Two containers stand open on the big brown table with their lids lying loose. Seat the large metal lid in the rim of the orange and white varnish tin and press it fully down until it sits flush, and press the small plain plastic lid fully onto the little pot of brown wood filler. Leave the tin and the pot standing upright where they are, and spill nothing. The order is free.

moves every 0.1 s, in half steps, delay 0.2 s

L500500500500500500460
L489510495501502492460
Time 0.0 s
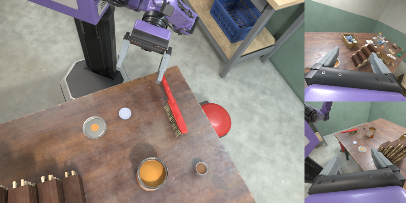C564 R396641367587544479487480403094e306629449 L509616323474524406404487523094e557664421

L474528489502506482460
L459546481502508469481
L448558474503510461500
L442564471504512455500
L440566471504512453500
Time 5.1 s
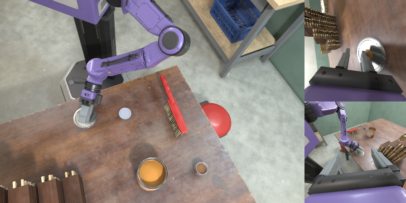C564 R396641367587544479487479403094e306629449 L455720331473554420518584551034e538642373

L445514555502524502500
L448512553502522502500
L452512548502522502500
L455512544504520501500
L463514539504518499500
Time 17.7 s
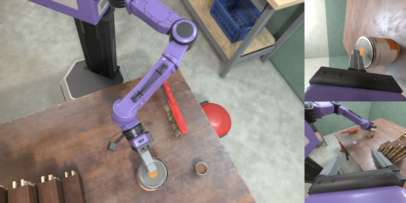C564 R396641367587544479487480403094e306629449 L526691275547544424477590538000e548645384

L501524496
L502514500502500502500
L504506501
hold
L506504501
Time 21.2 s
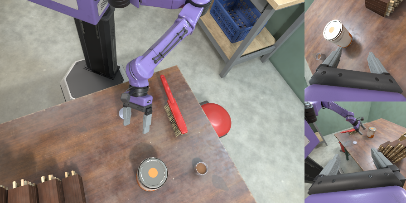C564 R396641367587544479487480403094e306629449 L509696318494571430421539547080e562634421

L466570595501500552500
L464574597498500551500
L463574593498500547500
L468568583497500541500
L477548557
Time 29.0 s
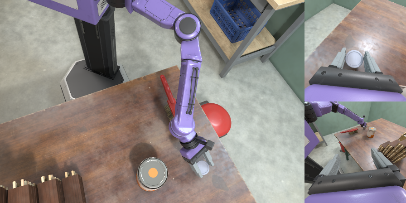C564 R396641367587544479487480403094e306629449 L579714281553560440425500434055e551642389

L500512500
L500514500
L500514500
R500500500 L500520500
L500526500
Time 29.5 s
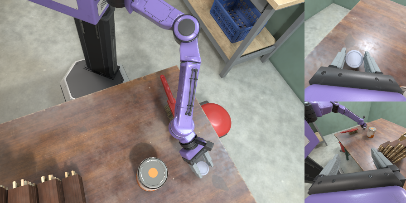C564 R396641367587544479487479403094e306629449 L579715281553559439425500434055e550643387

L500530500502500502500
L500534500
hold
hold
hold
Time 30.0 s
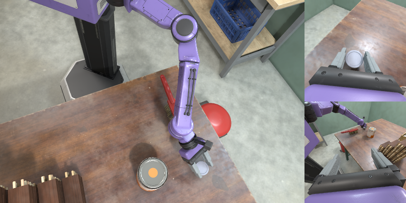C564 R395640368587544479487479403094e306629449 L579715281554558439425500434055e550643386

hold
L502526500
L502520500
L500512500
L500504500504500503525
L500502500
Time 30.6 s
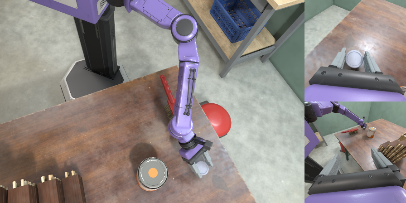C564 R396641367587544479487479403094e306629449 L579715281553558439425500434055e550643387

hold
hold
L497490504
L489466511
L480438521
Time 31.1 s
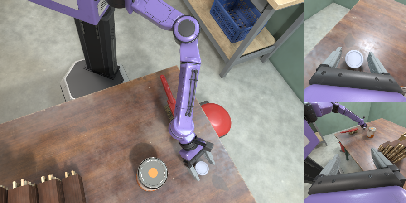C564 R396641367587544479487480403094e306629449 L579716281553560440425500434080e551643388

L468412536
L456398552500500500514
L444398568
L435406575e533500583
L437420573e525496571
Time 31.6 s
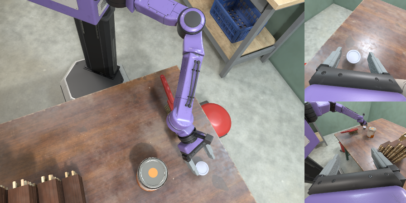C564 R396641367587544479487480403094e306629449 L574702287553560440425500434094e557641400

L446434563
L463456543
hold
hold
hold
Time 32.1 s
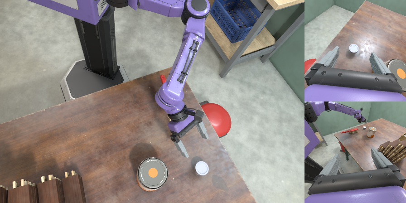C564 R396641367587544479487480403094e306629449 L563688299552560440425500434094e560641411

hold
hold
hold
hold
hold
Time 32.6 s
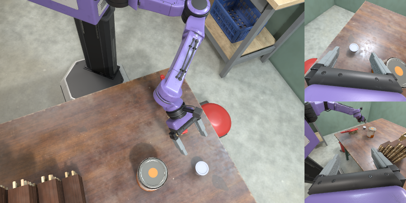C564 R396641367587544479487480403094e306629449 L563688299553560440425500434094e561641411

hold
hold
hold
hold
hold
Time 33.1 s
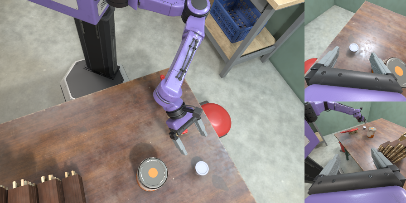C564 R396641367587544479487480403094e306629449 L563688299553560440425500434094e561641411

done
